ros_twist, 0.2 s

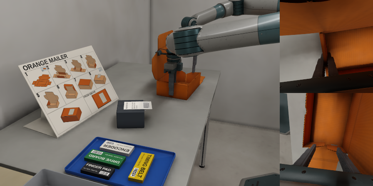R 663 -123 868, 1 1 -100, 100 8 1, 76. L 643 116 809, 0 0 -100, 7 -100 0, 10. Base. Camera 152 1242 1292, 48 -79 -37, -86 -52 -1

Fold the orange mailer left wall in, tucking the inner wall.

right_twist: {linear: {x: -0.002, y: -0.013, z: 0.100}, angular: {x: -0.01, y: -0.01, z: -0.06}}
right_gripper: {position: 0.077}
left_twist: {linear: {x: -0.001, y: -0.005, z: -0.005}, angular: {x: 0.00, y: 0.00, z: 0.00}}
left_gripper: {position: 0.008}
cmd_vel: {linear: {x: 0.000, y: 0.000}, angular: {z: 0.00}}
